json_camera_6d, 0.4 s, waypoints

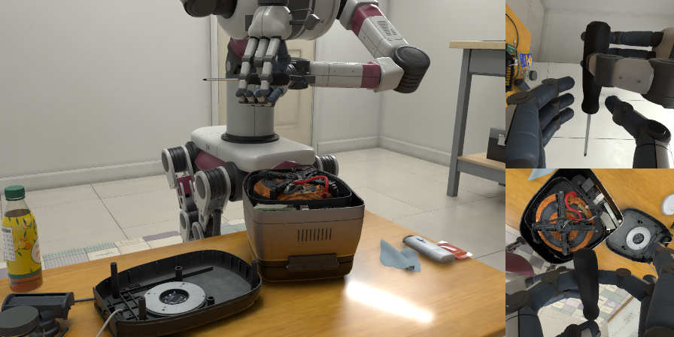R 38 -170 956, 0 97 26, -47 23 -85, 18, tips 0 -21 129, 23 78 145, 0 14 129, -23 78 145. L -4 -183 987, -47 23 -85, -3 -97 -24, 39, tips 0 29 145, 23 -28 147, 0 -28 147, -23 -28 147. Camera 477, 1 -97 -26
{"right": {"position": [0.038, -0.170, 0.956], "rotation": [0.884, 0.121, -0.452, -0.468, 0.227, -0.854], "gripper": 0.018, "thumb": [0.000, -0.021, 0.129], "index": [0.023, 0.078, 0.145], "middle": [0.000, 0.014, 0.129], "ring": [-0.023, 0.078, 0.145]}, "left": {"position": [-0.004, -0.183, 0.987], "rotation": [0.884, 0.089, -0.459, -0.028, -0.970, -0.242], "gripper": 0.039, "thumb": [0.000, 0.029, 0.145], "index": [0.023, -0.028, 0.147], "middle": [0.000, -0.028, 0.147], "ring": [-0.023, -0.028, 0.147]}}

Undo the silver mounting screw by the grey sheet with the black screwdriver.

{"right": {"position": [0.038, -0.170, 0.956], "rotation": [0.884, 0.122, -0.452, -0.468, 0.227, -0.854], "gripper": 0.003, "thumb": [0.000, -0.005, 0.118], "index": [0.023, 0.078, 0.145], "middle": [0.000, -0.007, 0.116], "ring": [-0.023, 0.078, 0.145]}, "left": {"position": [-0.004, -0.183, 0.987], "rotation": [0.884, 0.089, -0.460, -0.028, -0.970, -0.241], "gripper": 0.028, "thumb": [0.000, 0.023, 0.145], "index": [0.023, -0.021, 0.147], "middle": [0.000, -0.021, 0.147], "ring": [-0.023, -0.021, 0.147]}}
